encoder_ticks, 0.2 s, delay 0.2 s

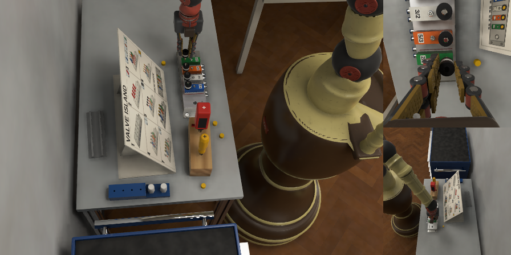R joints 33 15 38 95 0 31 -124, 463 -284 127, 0 0 -100, 100 0 0, 22. Torso joints 313. Base. Camera 616 617 1280, -11 -45 -89, -99 10 7
2428,2222,2485,3132,2051,2397,640,22,313,0,0,2048

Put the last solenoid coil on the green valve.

2429,2249,2498,3119,2052,2370,639,16,313,0,0,2048
